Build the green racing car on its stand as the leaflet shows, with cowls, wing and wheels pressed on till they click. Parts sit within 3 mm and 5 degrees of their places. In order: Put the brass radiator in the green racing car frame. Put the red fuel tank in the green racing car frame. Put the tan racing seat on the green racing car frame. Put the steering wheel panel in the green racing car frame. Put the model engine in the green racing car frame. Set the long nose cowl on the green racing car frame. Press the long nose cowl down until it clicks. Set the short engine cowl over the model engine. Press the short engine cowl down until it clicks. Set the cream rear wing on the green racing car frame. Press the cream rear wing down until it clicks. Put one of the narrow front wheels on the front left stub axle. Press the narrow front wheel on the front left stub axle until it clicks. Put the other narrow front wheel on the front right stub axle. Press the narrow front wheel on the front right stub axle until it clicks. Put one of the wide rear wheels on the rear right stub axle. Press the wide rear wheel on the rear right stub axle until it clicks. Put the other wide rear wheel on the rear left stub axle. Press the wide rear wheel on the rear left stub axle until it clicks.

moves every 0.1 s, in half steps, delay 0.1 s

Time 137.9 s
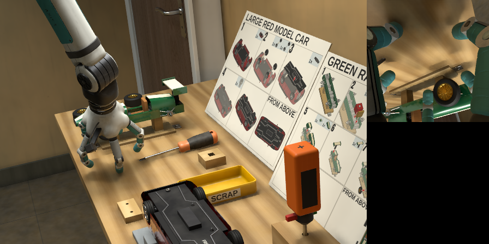C522 R441647577492591540467459585107t500438646i557481646m536550646r464550646l443481647e405498539

R461502483468502515500t500501500
R472502497480500508500
R482500509491500503500
R489500513
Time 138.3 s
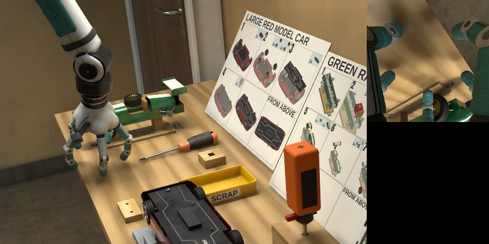C522 R434648574484596523471474592107t500439646i557481646m536550646r464550646l443481647e401497542

R491498516499500502500
R490500518
R491500520r500507500
R491502522r498510501
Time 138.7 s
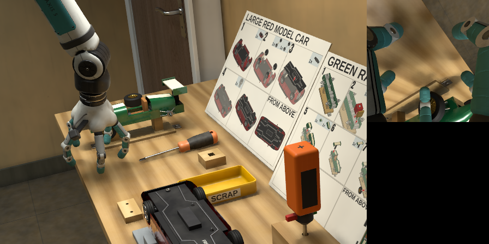C522 R433648577484596523472473592101t500439646i557481646m536550646r464539646l443481647e400497543

R489504520r499517501
R491506516r498522501
R494506504r498526500
R500506485r497530500
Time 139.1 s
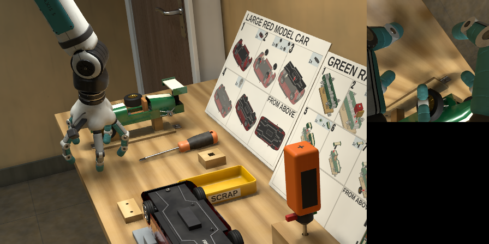C522 R432647579485596525474472592098t500439646i557481646m536550646r465533646l443481647e400497544

R507506471r496530499
R509502465r496525498
R508498469r497517497
R504498480r500502499
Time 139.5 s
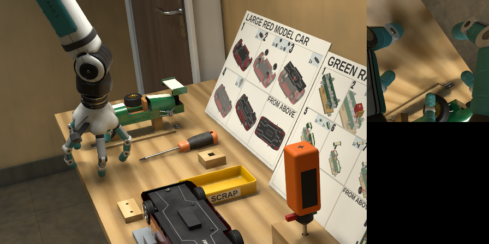C522 R434648573484596522472474592114t500439646i557481646m536550646r462562646l443481647e401497542

Rr502489501
Rr503486501
Rr502489501
R499490496r501494500
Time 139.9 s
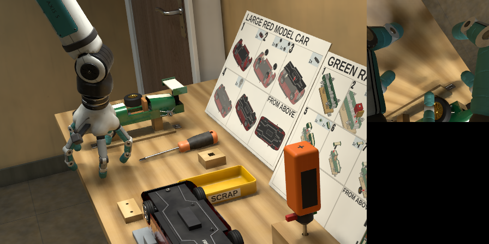C522 R434648571483596522471474592109t500439646i557481646m536550646r463554646l443481647e402497541

R499468489
R496442486497498503500
R486416491491498510500
R479402506486494510500
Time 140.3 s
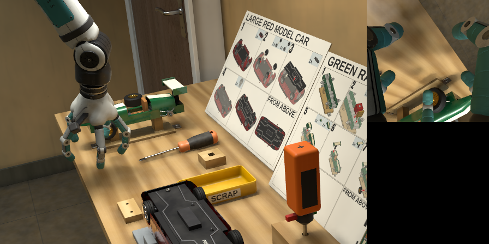C522 R434639569482596520471475592107t500439646i557481646m536550646r464550646l443481647e396494538

R481408525484486499500
R491428548484478484500
R504452573483468469500
R515470591483462457500
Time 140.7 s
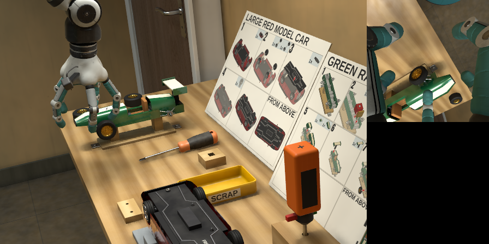C522 R431622577487599506458489590107t500439646i557481646m536550646r464550646l443481647e379489535

R516480600485458449500
R518480600486456447500
R518480600486456447500
R518482600486456447500
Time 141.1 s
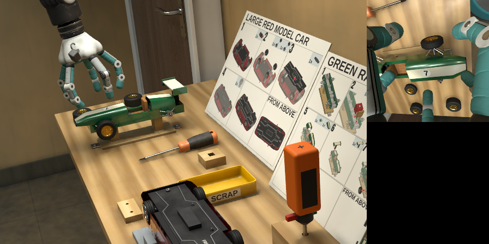C522 R436617599525597494434521572107t500439646i557481646m536550646r464550646l443481647e375489540

R519484598486456447500
R519484597486456447500
R521488597484456446500
R527500599480456443500
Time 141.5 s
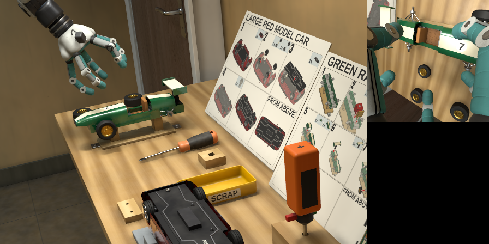C522 R441613621562579498430556543107t500439646i557481646m536549646r464550646l443481647e375492552

R531516598479456443500
R535540587477462446500
R540562572478468451500
R540576553479476460500
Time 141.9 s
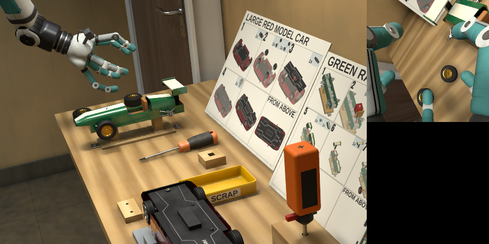C522 R449618643587549510450586512107t500439646i557481646m536549646r464550646l443481647e378502575

R536578537481484469500
R529564520486492479500
R522546505492496487500
R511524497496498492500
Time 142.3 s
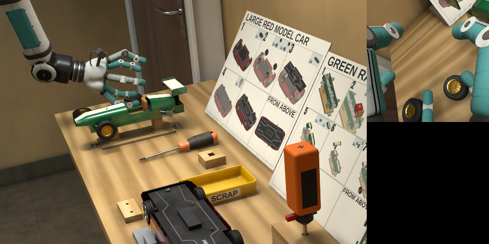C522 R456632652594532515468595497107t500439646i557481646m536549646r464550646l443481647e383521594

hold
hold
hold
R501498496
hold
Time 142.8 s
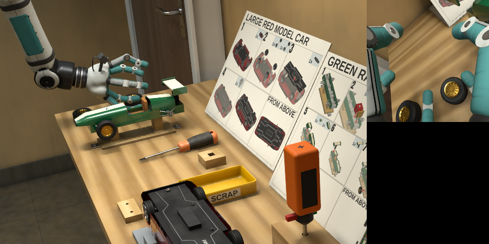C522 R457634652594530515470595496107t500439646i557481646m536549646r464550646l443481647e384525597

R501498496
R501496496
hold
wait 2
R499516497
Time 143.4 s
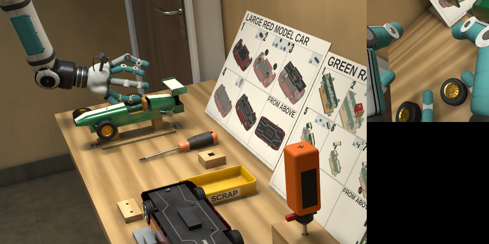C522 R457634651594530515470595496107t500439646i557481646m536549646r464550646l443481647e385525596

R499532497
R499536497
R499530497t500502500i498500500m499498500r501498500l502501500
R499518497i497501500m498497500r502497500l503501500
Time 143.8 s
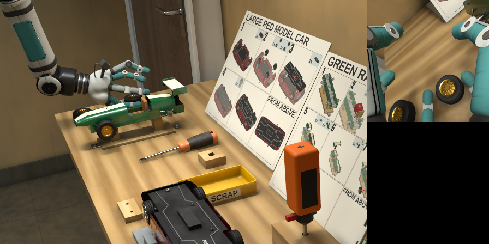C522 R457640652594530515470595496107t500439646i557481646m536549646r464550646l443481647e385529599

R499506497t500503500i496501500m498497500r503497500l504501500
R497502497i498501500l502501500
R497502497t500505500i496501500m497496500r503496500l504501500
R497504497t500505500i496501500r503496500l504502500
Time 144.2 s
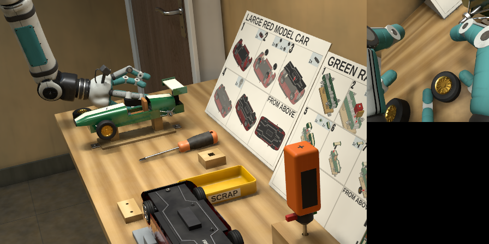C522 R457643651594530515470595496100t500442646i554482646m534546646r466546646l446482647e386531601

R499504497t500501500i498501500m498499500r502498500l502501500
Rt500502500i496501500m497498500r503498500l504501500
Rt500502500i496501500m497498500r503498500l504501500
hold
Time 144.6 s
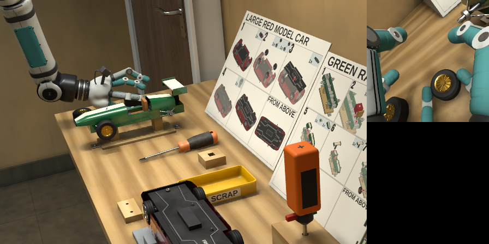C522 R457644651594530515470595495090t500446646i550483646m532541646r468542646l450484647e386532601

Rt500501500i501500500m499502500r501502500l499500500
R499494497498500499500
R499476497496498501500m499503500
R499458497489496503500
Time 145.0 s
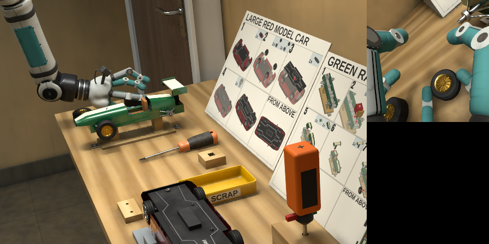C522 R457643651594531515470595494090t500447646i550484646m532543646r468542646l450484647e386532601

R501460498466490508500r501501501
R499474497443484513500
R489484494434478516500m498500500
R475488492433476518500r502499500
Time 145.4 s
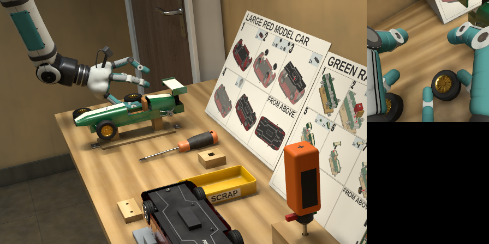C522 R456637651590542512465586463092t500447646i550484646m532544647r468544647l450484647e385523595

R443490482433472520500
R408492472430466522500
R393494467432464522500m498499500
R393498466433464525500r503498499
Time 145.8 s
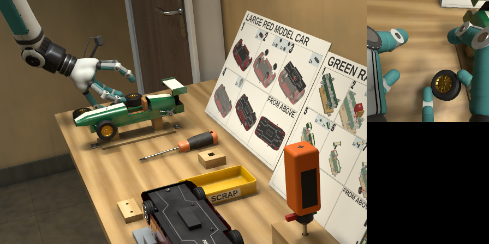C522 R441636647580559506469549419092t500447646i550484646m531544647r468544647l450484647e380514589

R414504472437462526500
R443510482441460527500
R468516488443460528500m498499500
R487518494445458528500
